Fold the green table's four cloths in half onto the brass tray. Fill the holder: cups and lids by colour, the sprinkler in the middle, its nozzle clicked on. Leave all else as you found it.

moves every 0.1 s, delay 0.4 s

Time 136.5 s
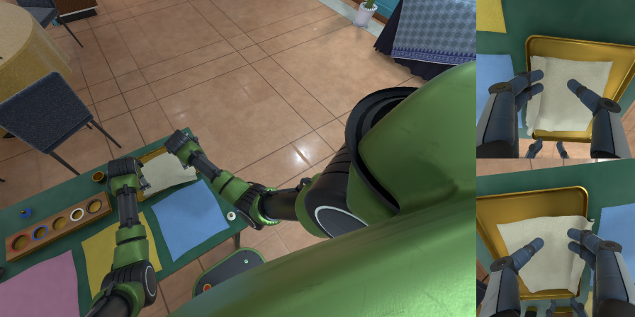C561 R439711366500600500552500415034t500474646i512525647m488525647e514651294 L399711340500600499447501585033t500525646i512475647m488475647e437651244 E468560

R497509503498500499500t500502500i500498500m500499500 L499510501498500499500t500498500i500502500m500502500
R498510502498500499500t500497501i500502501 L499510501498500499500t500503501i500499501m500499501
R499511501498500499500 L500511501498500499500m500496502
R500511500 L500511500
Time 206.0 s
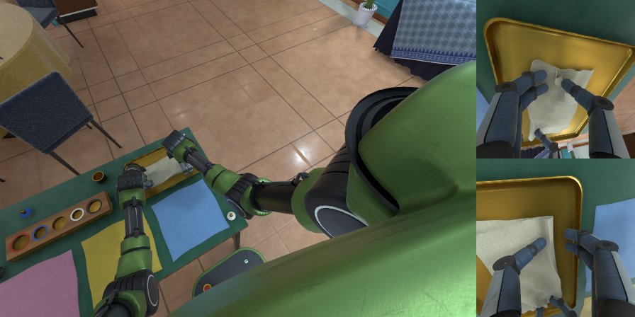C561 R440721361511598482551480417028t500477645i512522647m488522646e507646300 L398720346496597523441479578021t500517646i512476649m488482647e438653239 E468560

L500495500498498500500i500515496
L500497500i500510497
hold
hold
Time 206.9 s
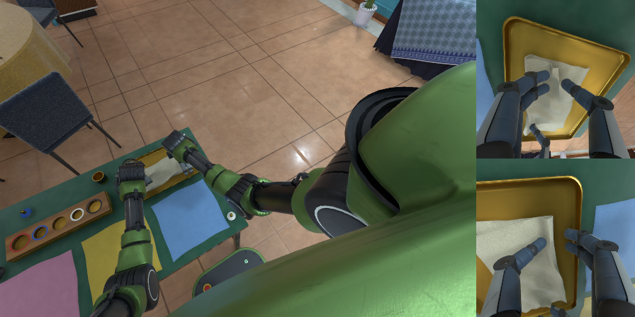C561 R440721361511598482551480417028t500477646i512522647m488522646e507646300 L398715346495599516434485574017t500517646i512483647m488484647e438652242 E468560

L513501499493489499500t500495500i500506500m500506500
L510503500494490499500t500495500i500505500
L507506500495492499500t500494497i500506497m500506497
L503509499t500486493i500512494m500512494
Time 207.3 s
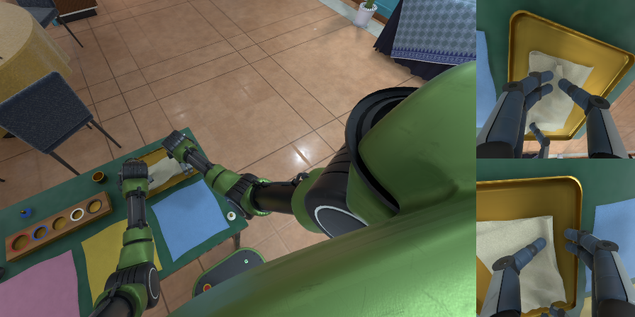C561 R440721361511598482551479417028t500477645i512522647m488522646e507646300 L400715346495599513431488571005t500512646i512489647m488490647e439652243 E468560

L502509499t500480488i500517491m500517491
L501508499499499500500t500484492i500513494m500513494
L501506499t500492496i500507497m500507497
L500503500t500499500i500501500m500502500
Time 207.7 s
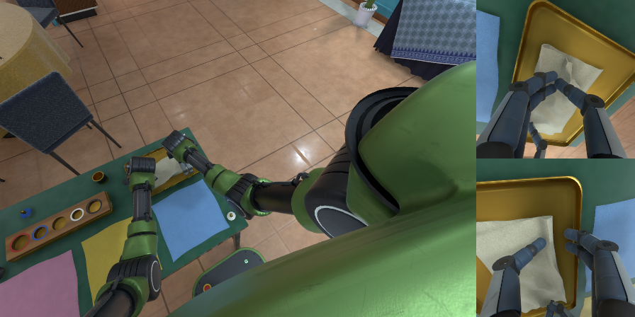C561 R440721361511598482551480417028t500476645i512522647m488522646e507646300 L404716345496600505423493563000t500506645i512495647m488496647e439650248 E468560

Lt500501500i500499500m500499500
Lt500501500
Rt500498501
Li500501500m500501500
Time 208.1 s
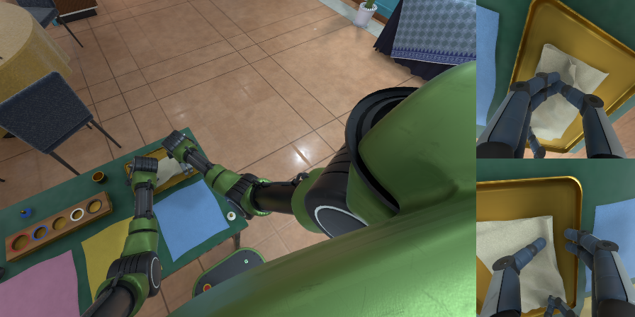C561 R440721361511598482551480417028t500476645i512522647m488522646e507646300 L404719345496600503422495562000t500503643i512498645m488498645e439649249 E468560

hold
L500497500502500499500t500501500i500499500m500499500
L499493500504501497500t500508501i500492501m500492501
L496489501507502494500t500516502i500485501m500485501
L494487503510503492500t500517502i500482501m500482501
L491489508513504490500i500487500m500487500
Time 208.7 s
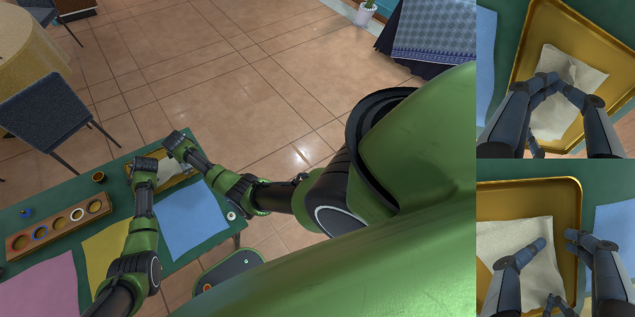C561 R440721361511598483551480417028t500477646i512522647m488522646e507646300 L404720346496600503422495562000t500505644i512497646m488497646e439649250 E468560

L490493513515505489500t500505500
L489497516515505489500
L489499517514504490500
L491499516511503492500
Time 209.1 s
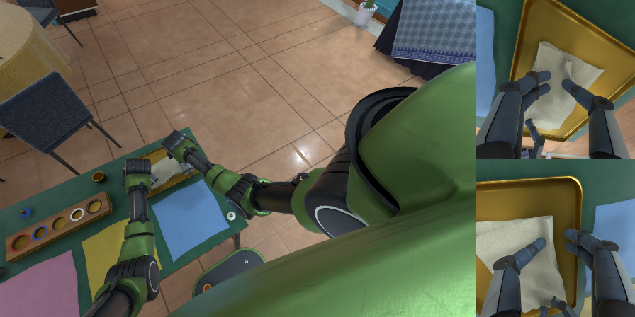C561 R440721361511598482551480417028t500477646i512522647m488522646e507646300 L403717346502599510422495563016t500518646i512485647m488485647e438650247 E468560

Rt500497501 L494499512508502494500
L496498508
hold
hold
